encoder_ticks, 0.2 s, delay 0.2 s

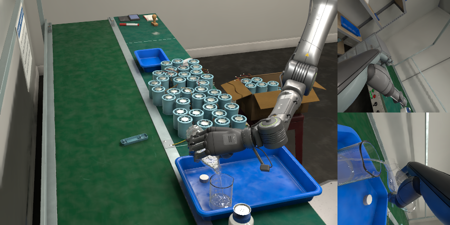R joints 31 8 58 -59 -77 46, 708 -483 105, -20 -67 -71, 74 -58 34, 21, tips 18 35 146, 25 69 147, 5 77 148, -15 87 144, -33 106 130. L joints 9 33 79 130 -34 -2, 685 377 276, 37 -92 9, -93 -37 2, 114, tips 18 13 147, 25 -124 148, 5 -124 149, -15 -125 145, -33 -123 122. Torso joints 852. Camera 1721 24 894, -75 -46 -48, -52 86 -2
2406,2138,2708,1373,1169,2569,21,18,35,146,25,69,147,5,77,148,-15,87,144,-33,106,130,2152,2425,2948,3528,1657,2022,114,18,13,147,25,-124,148,5,-124,149,-15,-125,145,-33,-123,122,852

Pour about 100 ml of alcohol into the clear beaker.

2408,2137,2703,1368,1168,2566,6,20,53,141,25,61,145,5,72,146,-15,85,144,-32,107,130,2152,2425,2948,3528,1657,2021,114,18,13,147,25,-124,148,5,-124,149,-15,-125,145,-33,-123,122,852
